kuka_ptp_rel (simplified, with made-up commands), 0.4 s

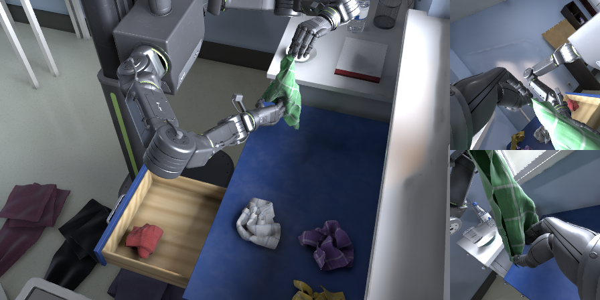R joints 106 54 -136 134 124 22 32, 393 -22 262, -19 92 -34, 98 20 0, 32, tips 13 17 105, 17 61 105, 3 61 106, -11 62 102, -24 64 92. L joints 79 25 -54 81 144 -78 -54, 448 -18 460, -36 -57 -74, 32 67 -67, 0, tips 10 -35 105, 18 -42 105, 2 -43 106, -11 -38 102, -24 -39 92. Torso joints 565. Base. Camera 606 -992 1217, -23 60 -77, 95 32 -3

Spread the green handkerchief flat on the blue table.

R: PTP_REL {A1 0.16, A2 -0.28, A3 0.25, A4 -0.10, A5 0.62, A6 -0.06, A7 -0.18}
R: GRIP(22.5)
R: SET_thumb({thumb_x -0.1, thumb_y 5.8, thumb_z 0.0})
R: SET_index({index_x 0.0, index_y -5.0, index_z -0.5})
R: SET_middle({middle_x 0.0, middle_y -5.4, middle_z 0.0})
R: SET_ring({ring_x 0.0, ring_y -4.9, ring_z 0.0})
R: SET_little({little_x 0.9, little_y -5.4, little_z 0.0})
